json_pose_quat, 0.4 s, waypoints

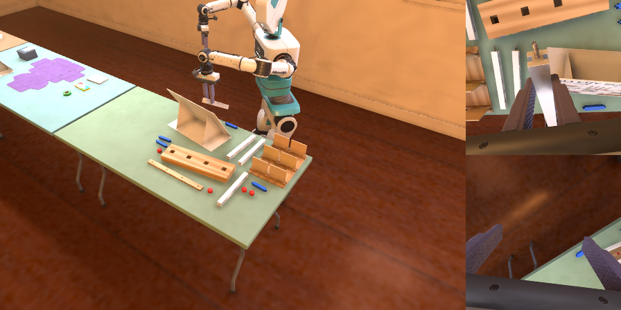R 429 -401 364, 0 0 -100, 0 100 0, 128. L 501 295 358, -4 6 -100, 74 -66 -7, 25. Base. Camera 694 1839 1334, -15 -73 -66, -98 20 1
{"right": {"position": [0.429, -0.401, 0.364], "rotation": [0.000, 0.000, -1.000, 0.002], "gripper": 0.128}, "left": {"position": [0.501, 0.295, 0.358], "rotation": [0.036, -0.912, -0.408, 0.004], "gripper": 0.025}, "base": [0.000, 0.000, 0.000]}

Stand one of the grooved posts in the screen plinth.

{"right": {"rotation": [0.000, 0.000, -1.000, 0.001]}, "left": {"position": [0.604, 0.244, 0.450], "rotation": [0.092, -0.898, -0.412, -0.122], "gripper": 0.000}}
